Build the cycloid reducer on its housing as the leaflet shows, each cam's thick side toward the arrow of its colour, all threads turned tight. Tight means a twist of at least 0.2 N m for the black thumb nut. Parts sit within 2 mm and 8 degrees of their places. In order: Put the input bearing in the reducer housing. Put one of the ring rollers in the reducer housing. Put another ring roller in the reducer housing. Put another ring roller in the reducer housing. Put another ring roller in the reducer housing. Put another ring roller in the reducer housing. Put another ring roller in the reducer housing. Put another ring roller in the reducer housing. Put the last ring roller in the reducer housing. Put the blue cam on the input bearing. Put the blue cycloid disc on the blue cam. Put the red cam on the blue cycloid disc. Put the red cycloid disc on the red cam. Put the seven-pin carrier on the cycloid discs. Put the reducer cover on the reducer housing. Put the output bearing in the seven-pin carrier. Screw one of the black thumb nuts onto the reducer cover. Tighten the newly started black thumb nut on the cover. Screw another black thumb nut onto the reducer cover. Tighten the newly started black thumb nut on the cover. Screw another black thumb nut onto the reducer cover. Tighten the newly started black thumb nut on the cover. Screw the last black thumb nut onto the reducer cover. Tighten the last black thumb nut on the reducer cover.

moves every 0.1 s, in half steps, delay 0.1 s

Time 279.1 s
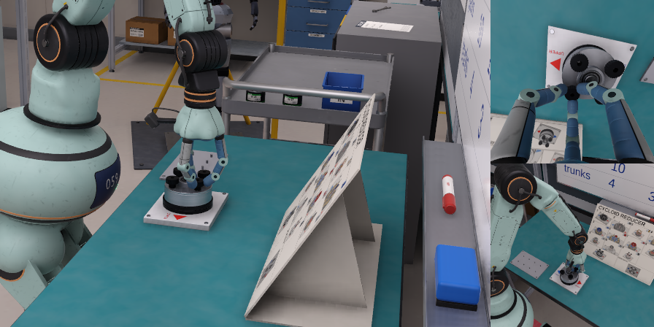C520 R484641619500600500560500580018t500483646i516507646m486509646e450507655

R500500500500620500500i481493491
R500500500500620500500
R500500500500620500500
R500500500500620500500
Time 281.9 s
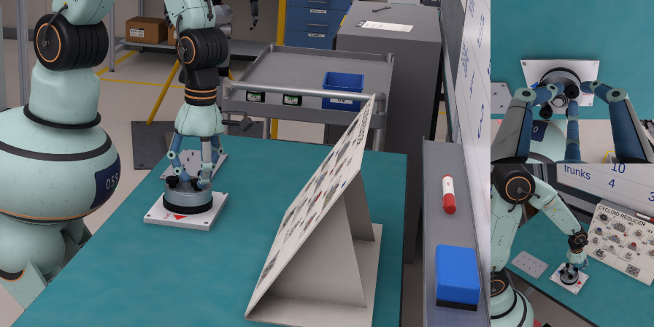C520 R484640619500600499444499417030t500477647i521511647m481512646e449507656

R500500500500382500500
R500500500500380500500
R500500500500382500500
R499500502500382500500
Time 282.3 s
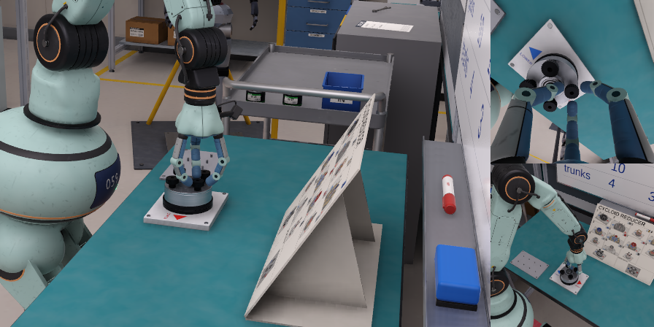C520 R484640619500600499529499404031t500477647i521511647m480512646e449507656

R499500502499380502500
R500500500499380502500
R500500500500380500500
R500500500500380500500
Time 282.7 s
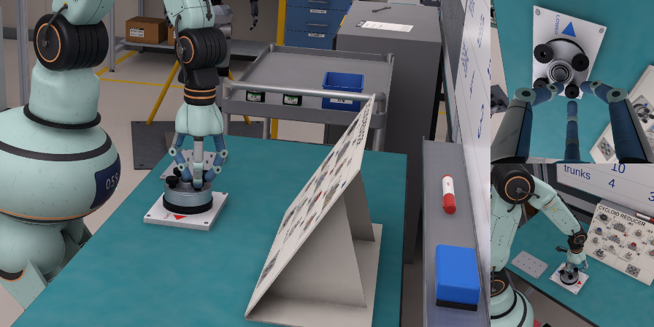C520 R484640619501600499593499463031t500477647i521511647m480512646e449507656

R500500500500382500500
R500500500499382502500
R500500500499380502500
R500500500500382500500
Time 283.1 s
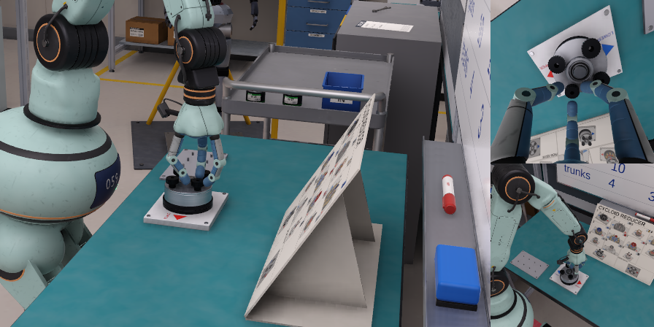C520 R484640619500600500586500550031t500477647i521511647m480512646e449507656

R500500500500384500500
R500500500500380500500
R500500500500380500500
R501500498500380500500
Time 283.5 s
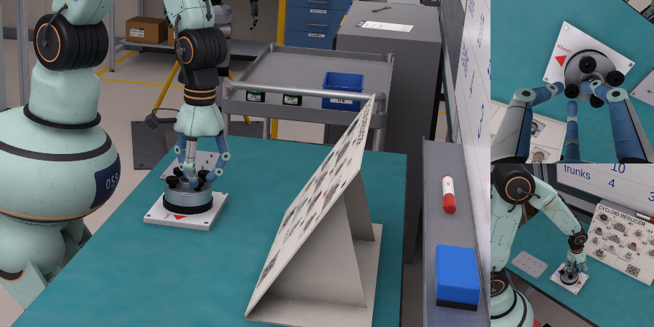C520 R484640620500600501515499599031t500477647i521511647m480512646e449507656

R501500498498390499500t500505500i495498500m504498501
R500502500498432499500
R499500502500478500500t500505500i494497500m504497500
R500500500t500505500i494497500m506497500
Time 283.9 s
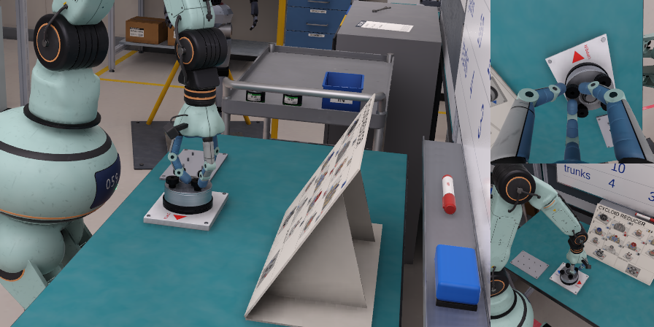C520 R484640619500600500453500588022t500481647i517509647m483510647e449507656

R500500500500500500500t500501499i499499499m505497499
Rt500503498i495497497m504497498
Rt500509496i488493494m510494494
Rt500512495i485492492m513492492
hold
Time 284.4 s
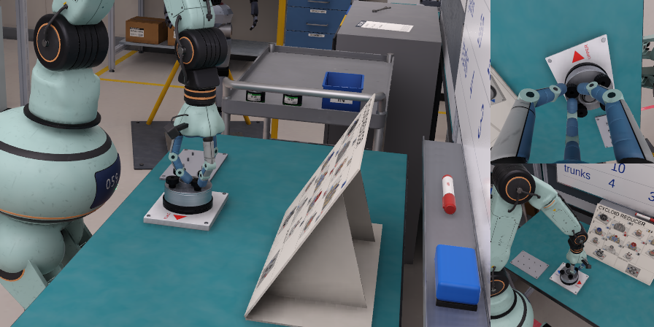C520 R484640619500600500452500588019t500482646i515508647m485509647e449507656

Rt500506498i491496496m507496497
Rt500501500i494497498
Rt500502499i493497497m506497497
Ri492496496m507496496
R501506498500508500500t500504498i491495495m508496495
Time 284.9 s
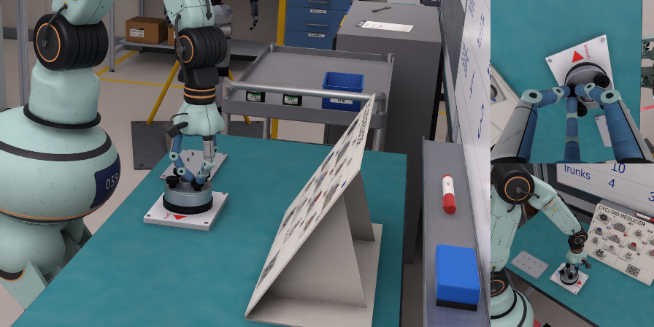C520 R484639620500600500452500588011t500487645i512506645m488507645e449506656

R501504498500548500500i490495495m509495495
R500504500500590500500t500505497i489494494m510495494
R500506500500610500500t500506497i488493493m512494494
R500506500500616500500t500507497i487493493m513494493
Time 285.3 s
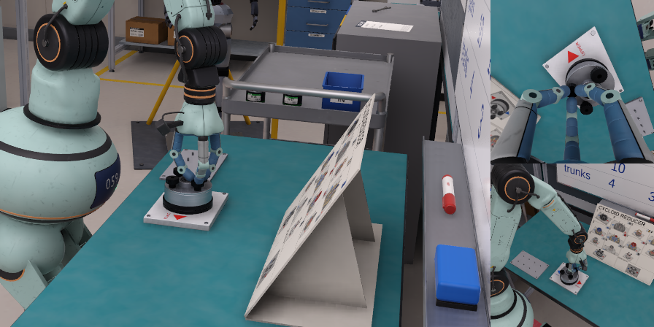C520 R484639620500600500485500599011t500487644i512507645m487506645e449506656

R500506500500616500500t500508496i486492492m514493492
R500508500500616500500
R500508500500614500500t500510495i484491490m516492491
R498508499502616501500i483491490m517491490
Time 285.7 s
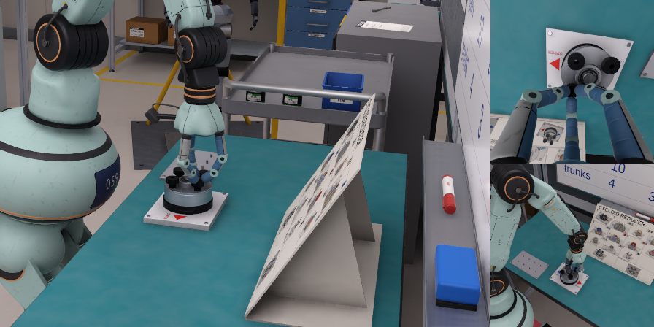C520 R484639620500600500565500576011t500487644i512507645m487506645e449506656

R498508499503614499500t500511494i482490489m518491489
R498508499500614500500t500512494i482489488m519490488
R498508499500616500500t500513493i481489487m520490487
R498508499500616500500i480488486m521489487
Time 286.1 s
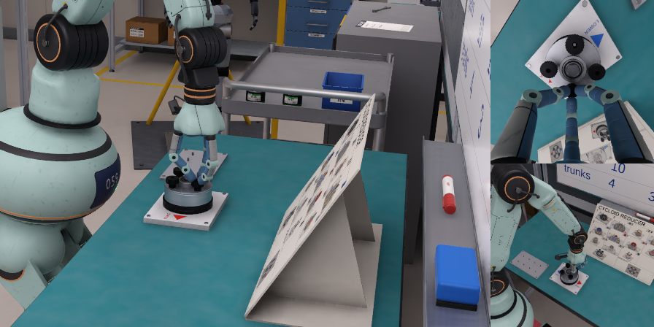C520 R484639619500600500600500501010t500488644i512507645m487506645e449506656

R497508501502616501500t500514492i479488485m522489486
R499508502502614501500t500515492i478487485m522488485
R497508501500614500500t500516491i477486483m523488484
R497508501500608500500t500516490i476486482m524487483
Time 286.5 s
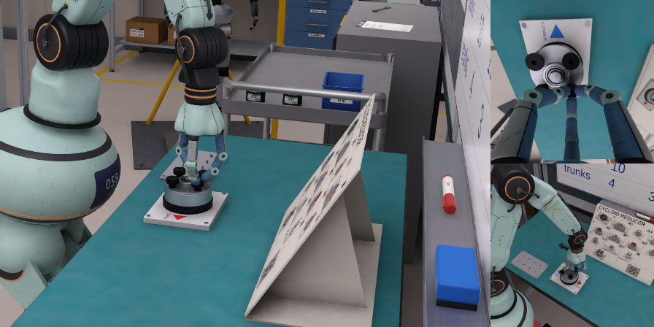C520 R484639619500600500566500425010t500488644i511507645m487506645e449507656

R499508502500584500500t500517490m525487482
R499508502500556500500t500518489i475485480m526486481
R499508502500544500500i474484480m527486480
R499508502503540499500t500519488i473484478m528485479
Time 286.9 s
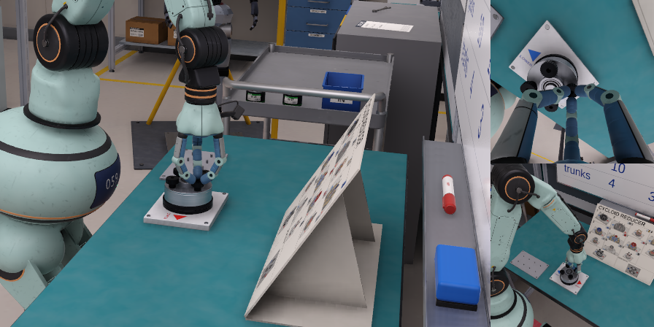C520 R484639619500600499509499400010t500488644i511507645m487506645e449507656

R499508502503540499500
R499508502500542500500t500520487i472483477m529484478
R498508503500542500500
R499508502500540500500
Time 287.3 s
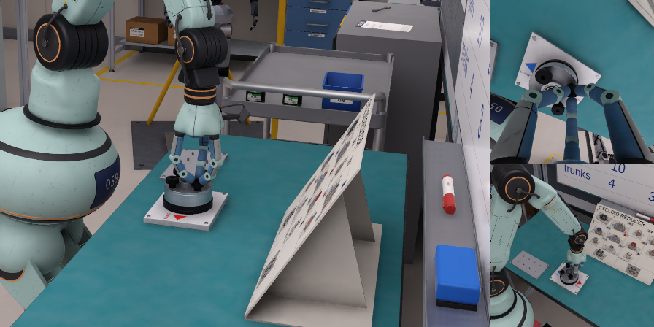C520 R484639619500600499479499402010t500488644i512507645m487506645e449507656

R501508503502542501500
R501508503502540501500
R501508503500530500500
R502508501500520500500
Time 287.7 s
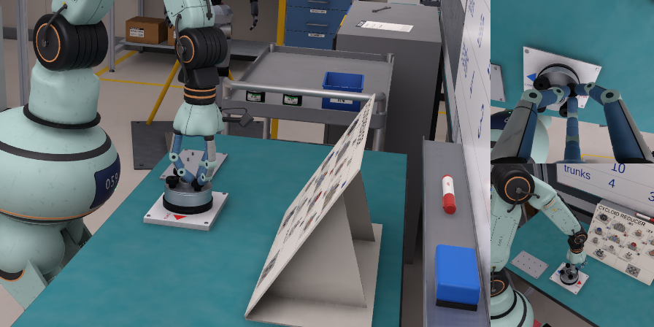C520 R483639619500600499452499412011t500488644i514505646m489507645e449507656

R502508501502516501500
R502508501502516501500
R502508501502516501500
R502508501502514501500
